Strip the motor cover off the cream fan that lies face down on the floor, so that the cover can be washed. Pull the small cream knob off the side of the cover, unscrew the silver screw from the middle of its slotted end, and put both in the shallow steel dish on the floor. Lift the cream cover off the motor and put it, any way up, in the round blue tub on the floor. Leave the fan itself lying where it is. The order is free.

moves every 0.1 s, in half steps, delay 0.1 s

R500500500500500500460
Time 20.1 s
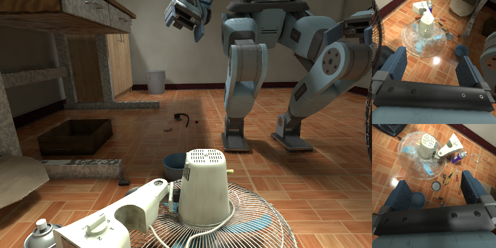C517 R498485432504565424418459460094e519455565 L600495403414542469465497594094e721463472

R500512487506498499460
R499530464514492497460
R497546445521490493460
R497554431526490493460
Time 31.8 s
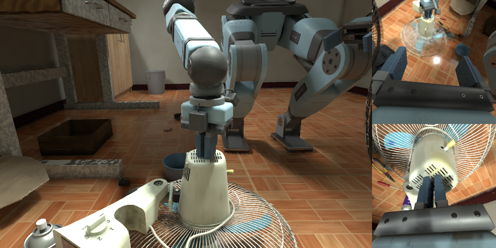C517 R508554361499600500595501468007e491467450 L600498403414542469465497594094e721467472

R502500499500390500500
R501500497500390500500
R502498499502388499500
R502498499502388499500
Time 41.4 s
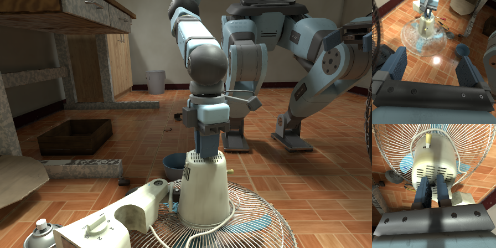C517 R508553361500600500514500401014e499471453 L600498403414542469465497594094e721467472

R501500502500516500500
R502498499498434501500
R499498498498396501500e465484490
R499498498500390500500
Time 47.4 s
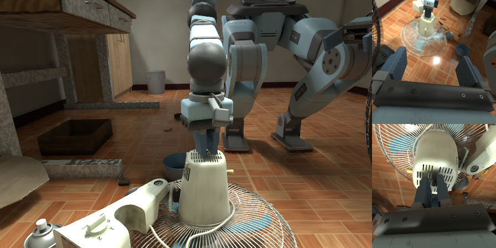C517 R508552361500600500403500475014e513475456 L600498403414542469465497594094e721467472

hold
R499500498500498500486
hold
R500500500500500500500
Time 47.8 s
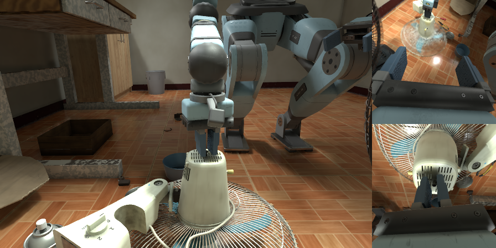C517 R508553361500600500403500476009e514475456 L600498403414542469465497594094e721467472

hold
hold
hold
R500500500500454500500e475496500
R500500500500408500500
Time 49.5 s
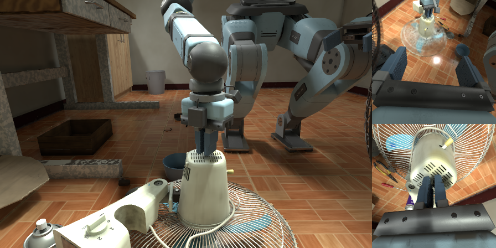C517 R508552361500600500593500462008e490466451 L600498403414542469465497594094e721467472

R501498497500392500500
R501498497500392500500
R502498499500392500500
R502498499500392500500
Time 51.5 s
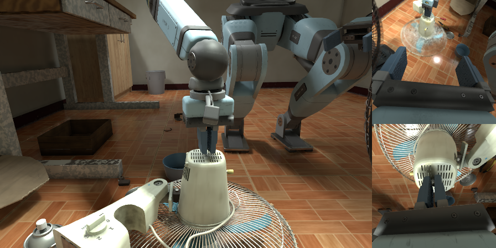C517 R509551361500600500401500484007e476450438 L600498403414542469465497594094e721467472

hold
hold
hold
hold
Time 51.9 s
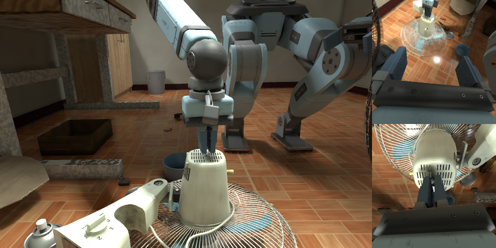C517 R508551361500600500401500484007e476450438 L600498403414542469465497594094e721467472

R498478501
R494460506499502503500
R477468521493506508500
R461488542488510511500
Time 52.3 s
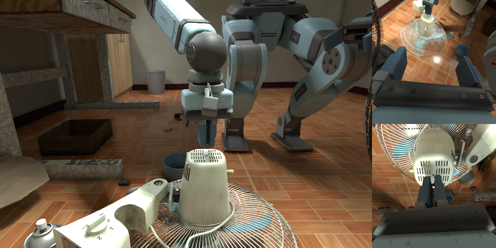C517 R507546362498600499401498485007e469447441 L599498403414542469465497594094e721467472

R445502557484514516500
R435508565478516519500
R434522568478518519500
R436534567479520516500
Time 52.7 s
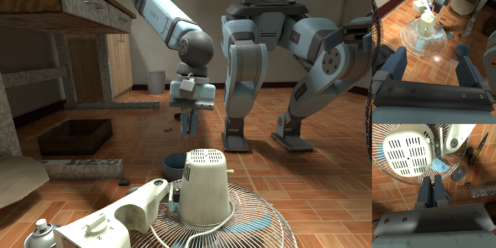C517 R495546375485598485401484498007e457445454 L600498403414542469465497594094e721467472

R443550563477522512500
R449564557478524510500
R458572552481524506500
R461576551480524504500
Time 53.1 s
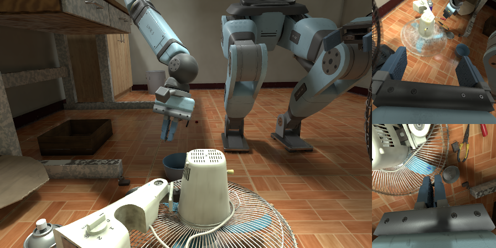C517 R482558388473593474404477518007e456450465 L600498403414542469465497594094e721467472

R459578550480524504500
R460576549479524503500
R459576550478524498500
R458574548479524495500
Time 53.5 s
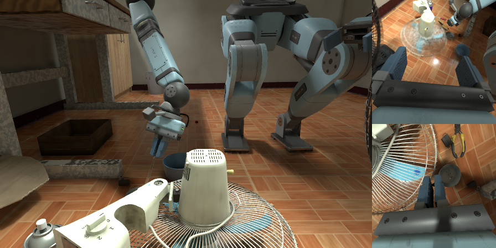C517 R474576399466587465410480539007e462459473 L600498403414542469465497594094e721467472

R453572548480524493500
R452570546478524489500
R457566542481520490500
R466560534486516492500
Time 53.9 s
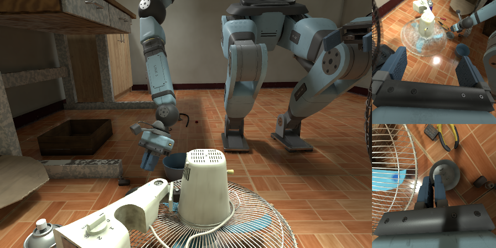C517 R463592409464583458418493556007e473468480 L600498403414542469465497594094e721467472

R479554520492510493500
R492546507
R499526503
R501508502500502500500
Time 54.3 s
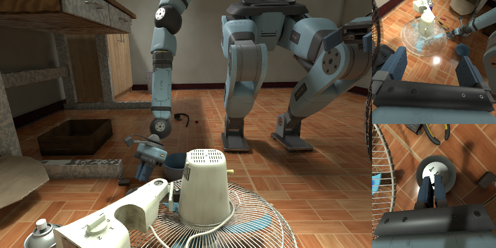C517 R460603413465583456421500561007e487474475 L599499403414542469465497594094e721467472

hold
hold
hold
hold
R500504500e497504499 L500504500
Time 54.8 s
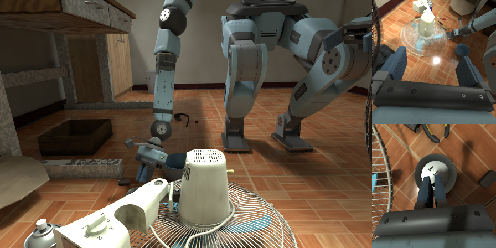C517 R460603414465583456422500562007e487474475 L599498403414542469465497594094e721467472

R500518500e497518499 L500518500e500518500
R499532498e500534500 L500534500e500534500
R500540500e498540501 L500538500e500540500
R500534500e496534502 L500530500e500534500
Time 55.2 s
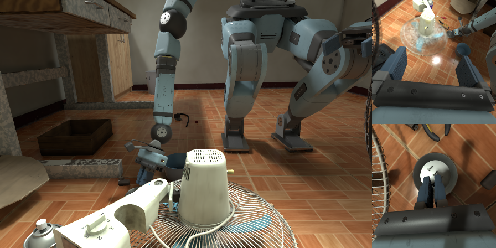C517 R460608413465583456421500562007e487480474 L600504403414542469465497594094e721473472

R500518500e498518501 L500516500e500518500
Re500504500
hold
hold
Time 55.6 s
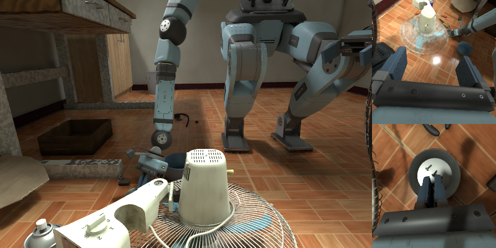C517 R459612414465583456421500562007e487482475 L599507403414542469465497594094e721475472

hold
R498504496
R498508496500500500517
hold
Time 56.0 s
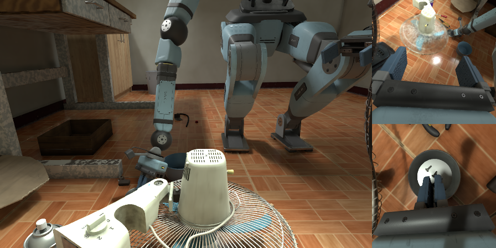C517 R459612413465583456421500562007e489483472 L599507403414542469465497594094e721475472

hold
hold
hold
hold
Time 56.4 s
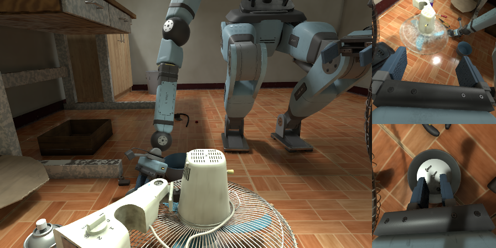C517 R459613413465583456421500562024e490483472 L599507403414542469465497594094e721475472

hold
R503478501498500501500
R503454501
R507440501499502498503
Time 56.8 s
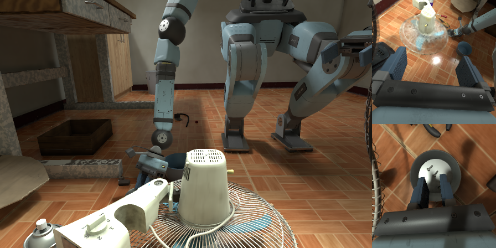C517 R460608413464582455422500562024e480481480 L599507403414542469465497594094e721475472

R527426490493510492500
R544416481487516489500
R556420469481522485500 L500500500
R564430463479526482500
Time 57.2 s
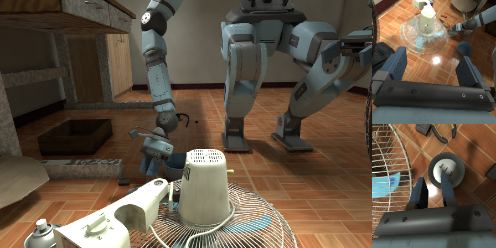C517 R468591409465581452429511570027e466474490 L600507403414542469465497594094e721475472

R572438461481526481500
R577442458481526481500
R583448455481526478500
R587454455482524476500
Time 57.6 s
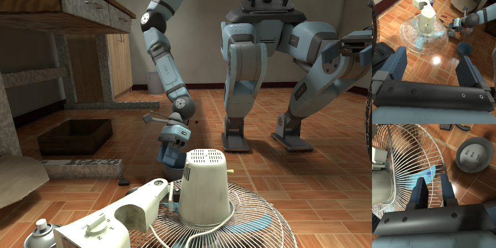C517 R485578400468579448448531579027e468475493 L600507403414542469465497594094e721475472

R590458451482522476500
R590462449482522476500
R589466445483518473500
R589472445482516471500
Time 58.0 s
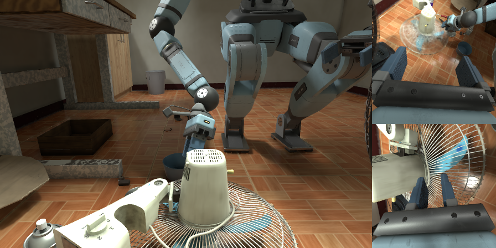C517 R505569389474577442469550581027e478481491 L600507403414542469465497594094e721475472

R588476443481514469500
R588480443481512469500
R581480444482510471500
R574480453486508474500
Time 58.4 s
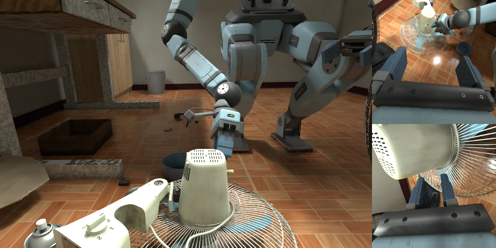C517 R524564376486573433491566575027e490486487 L600507403414542469465497594094e721475472

R556484465491508480500
R539490475492506486500
R518496488
hold
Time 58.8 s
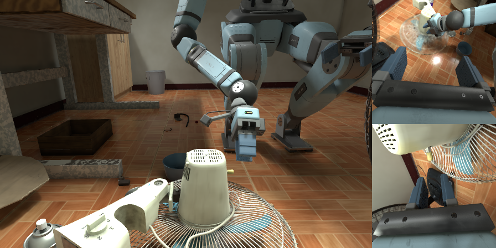C517 R534562371491571430501571571027e497488485 L600507403414542469465497594094e721475472

R498500501
hold
R496502497
R484510491
R473518483
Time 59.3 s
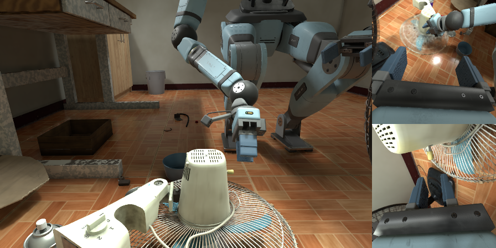C517 R532563370491571430501571571027e497488484 L600507403414542469465497594094e721475472

R470520482
R474518482
R480514484502500499500
R489514488
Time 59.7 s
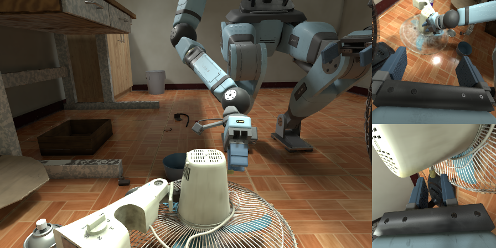C517 R526567366491571430501570571027e496487480 L600507403414542469465497594094e721475472

R493512488
R496510489
hold
hold
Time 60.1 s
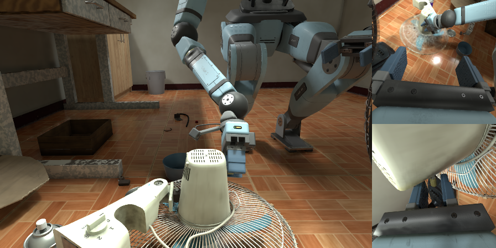C517 R525569364491571430501570571027e497487477 L600507403414542469465497594094e721475472

R500500500500500500473
hold
hold
hold
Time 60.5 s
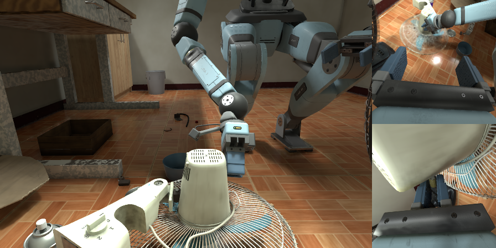C517 R525569364491571430501570571009e497487477 L600507403414542469465497594094e721475472

hold
hold
R534500500
R564500500e527506487
R552500499e517502486
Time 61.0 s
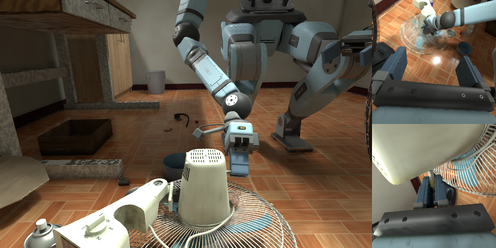C517 R532569364491571430501570571009e501487476 L600507403414542469465497594094e721475472

R515500499
hold
R500500500
R498498505
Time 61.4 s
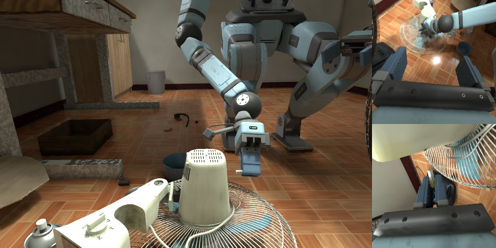C517 R534569364491571430501570571009e501487475 L600507403414542469465497594094e721475472

R497486529501496502500
R491480555502490504500
R477496574504478507500
R463518584506470511500
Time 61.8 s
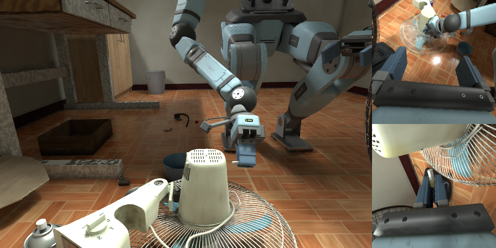C517 R531566374495572431493569572009e491486484 L600507403414542469465497594094e721475472

R455530588507466512500
R450534588508466514500
R442536582509468516500
R433536577509472520500
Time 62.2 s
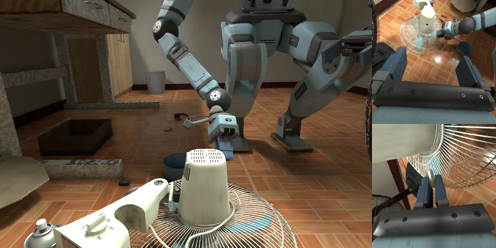C517 R520574393504576435467563571009e475480492 L600507403414542469465497594094e721475472

R425538571511474524500
R420540562512478526500
R414542551511480528500
R410544544512482530500
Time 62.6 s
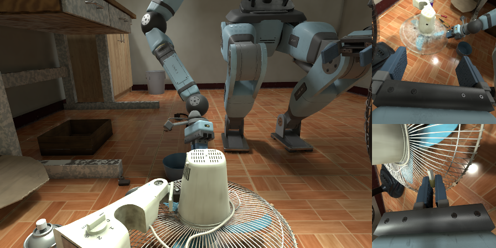C517 R503582407499581441444548567009e465474494 L600507403414542469465497594094e721475472

R407544534513486532500
R405546526512488534500
R402548517512490534500
R402546508512492534500
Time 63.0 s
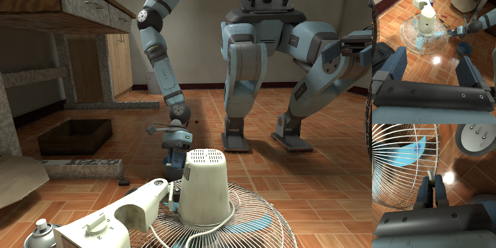C517 R481593413484584448428526564009e464472490 L600507403414542469465497594094e721475472

R406544503511494533500
R416542500510496531500
R432532501509496525500
R453522501505498518500
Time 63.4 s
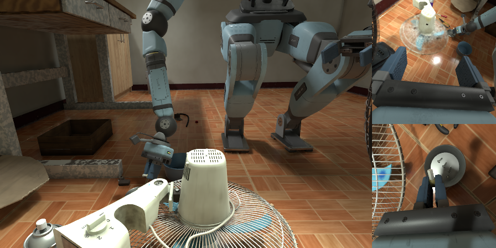C517 R463602414467582454422504562009e470476483 L600507403414542469465497594094e721475472

R475512500
R495502498501500502500
hold
R501500502
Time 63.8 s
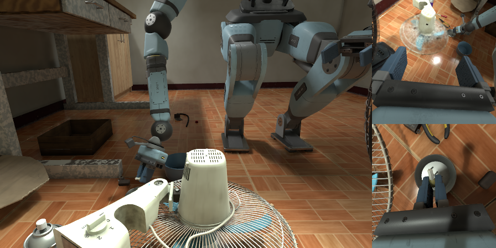C517 R460603414464581454421500562009e472477481 L600507403414542469465497594094e721475472

R501506502
R500524500
R502542499
R503546501
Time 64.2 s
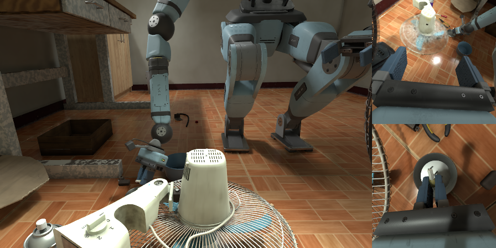C517 R460608414465582454421500562009e480480478 L600507403414542469465497594094e721475472

R503536501500500500515
R502520504
hold
hold
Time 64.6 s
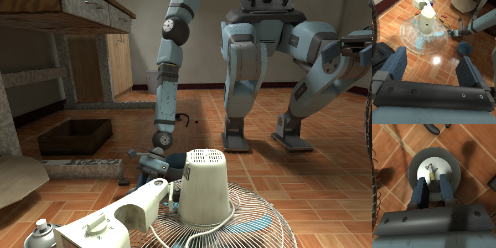C517 R460613414465582454421500562024e490483473 L599507403414542469465497594094e721475472

R499500498
hold
hold
hold
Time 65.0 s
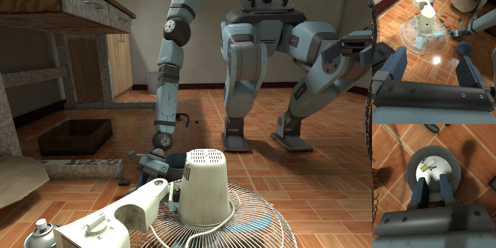C517 R460613414465582454421500562024e491483472 L600507403414542469465497594094e721475472

hold
R501478502
R503454501
R504436503497498499540
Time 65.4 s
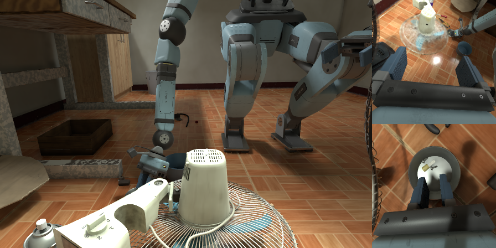C517 R460608414464581454421500562024e480481479 L600507403414542469465497594094e721475472

R514418501495494496540
R525402500490488490540
R536396494485482485540
R545402487482478483540
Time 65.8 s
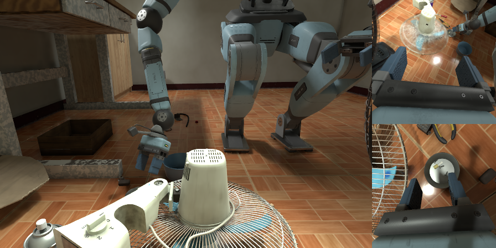C517 R466588414474580446417510555070e459468492 L600507403414542469465497594094e721475472

R556410474482474483524
R565418460484474484500
R572432445488472486500
R574444435490472490500
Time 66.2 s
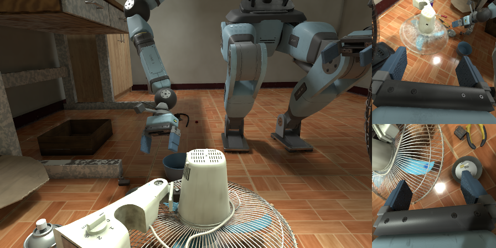C517 R480570406495575434410525536094e450460494 L600507403414542469465497594094e721475472

R574450430492474493500
R570452428492476498500
R564452422490478503500
R558452418490480510500
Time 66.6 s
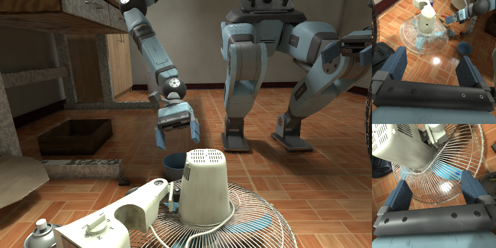C517 R495559390508571430406528517094e450459483 L600507403414542469465497594094e721475472

R550452416490484519500
R542454414490488524500
R536458415492490527500
R531462424492492527500
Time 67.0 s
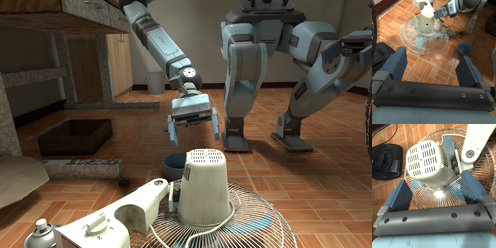C517 R505549371504567425401512505094e453458468 L600507403414542469465497594094e721475472

R522470440494494522500
R517480459497496515500
R507490480
R503498496
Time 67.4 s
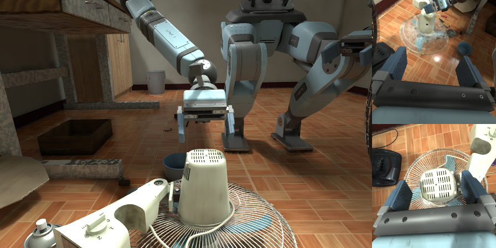C517 R509544361499564424400500502094e457458460 L600507403414542469465497594094e721475472

R498500501500500500500
hold
R501504497
R498520488
R495534482500502500500
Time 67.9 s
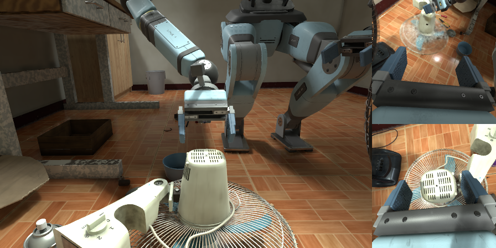C517 R508546360499564424400500502094e458459459 L600507403414542469465497594094e721475472

R497534486
R500528491
R497526495
R499526498
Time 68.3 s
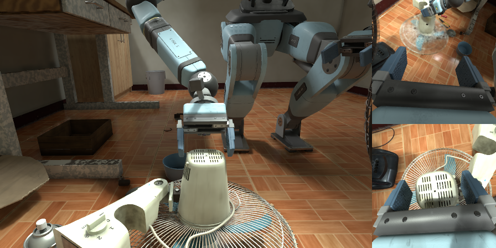C517 R508553357498564424400500502094e463462458 L600507403414542469465497594094e721475472

R499524498
R501520497
hold
R500502500
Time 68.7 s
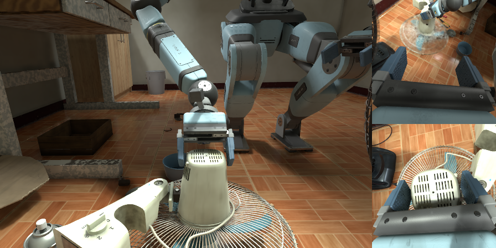C517 R508557357498564424400500502094e466465458 L600507403414542469465497594094e721475472

R500500500500500500460
R500502500500500500460
R500500500500500500460
R500500500500500500490
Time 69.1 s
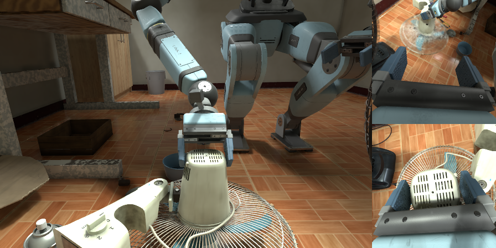C517 R508557357498564424400500503090e466465458 L600507403414542469465497594094e721475472

R500500500500500500490
R500500500500500500490
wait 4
R500484500
R500470500
R504468498
R505476497
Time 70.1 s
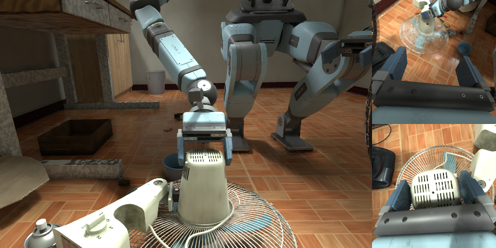C517 R507555357498565424400499502088e464463457 L600507403414542469465497594094e721475472

R503488501499500498490
R500488500499500498490
R503488501499500498490
R503490501
